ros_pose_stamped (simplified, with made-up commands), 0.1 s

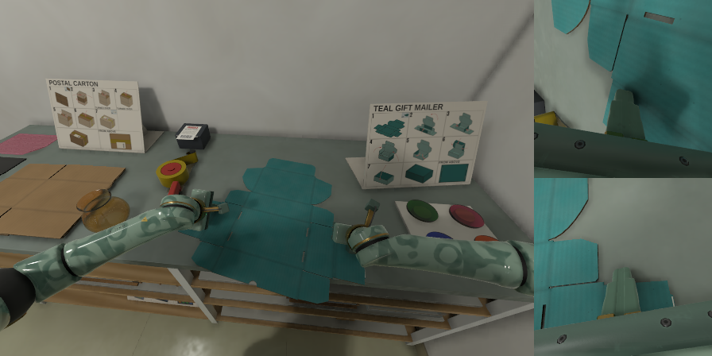R 502 -202 856, 67 -7 -74, -11 -99 -1, 0. L 548 221 858, 67 -9 -73, -73 9 -68, 0. Base. Head 5 43. Camera 145 7 1390, 72 6 -69, 9 -100 0
right_pose: {position: {x: 0.5019, y: -0.2022, z: 0.8556}, orientation: {x: 0.932, y: -0.054, z: 0.359, w: 0.015}}
right_gripper: {position: 0.0000}
left_pose: {position: {x: 0.5476, y: 0.2212, z: 0.8581}, orientation: {x: -0.616, y: 0.699, z: -0.274, w: 0.240}}
left_gripper: {position: 0.0000}
base: {forward: 0.0000, left: 0.0000, turn_left: 0.000}
head: {pan: 0.088, tilt: 0.757}

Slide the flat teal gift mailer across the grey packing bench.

right_pose: {position: {x: 0.4863, y: -0.2067, z: 0.8542}, orientation: {x: 0.934, y: -0.032, z: 0.357, w: 0.009}}
left_pose: {position: {x: 0.5126, y: 0.2188, z: 0.8547}, orientation: {x: -0.634, y: 0.685, z: -0.265, w: 0.243}}
left_gripper: {position: 0.0004}
base: {forward: 0.0002, left: 0.0000, turn_left: 0.000}
